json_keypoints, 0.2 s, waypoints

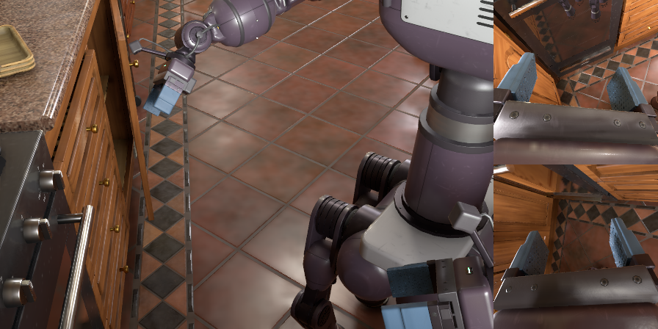R 319 -556 784, 78 7 -62, -33 -79 -51, 82. L 538 105 862, 45 -82 -35, -87 -31 -39, 94. Camera 968 228 1385, -61 -51 -61, -63 78 -1
{"right": {"points": [224.8, -564.1, 858.0, 335.5, -515.2, 809.5, 301.6, -596.3, 757.7]}, "left": {"points": [483.6, 203.2, 904.3, 488.7, 87.1, 840.0, 587.5, 122.9, 884.1]}}

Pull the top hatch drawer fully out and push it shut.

{"right": {"points": [230.1, -606.4, 842.8, 344.1, -575.6, 789.3, 298.5, -647.5, 740.6]}, "left": {"points": [483.7, 203.1, 904.3, 488.8, 87.0, 840.0, 587.6, 122.9, 884.1]}}
